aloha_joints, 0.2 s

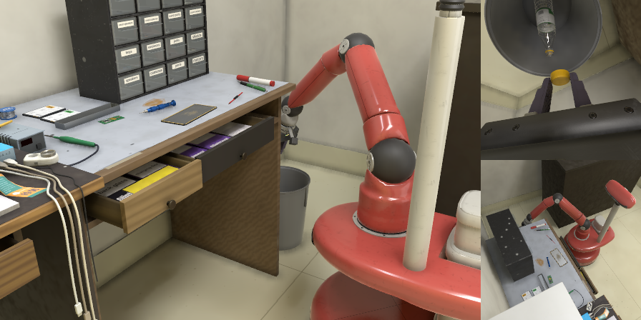R joints 52 49 25 94 -40 20 20, 592 -349 387, 38 -17 -91, 40 92 0, 31. Torso joints 158. Camera -253 1145 1099, 51 -76 -40, -83 -55 -2
[0.916, 0.847, 0.441, 1.649, -0.694, 0.342, 0.351, 0.28, 0.158]

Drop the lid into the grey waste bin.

[0.817, 0.926, 0.285, 1.657, -0.726, 0.188, 0.446, 0.24, 0.158]
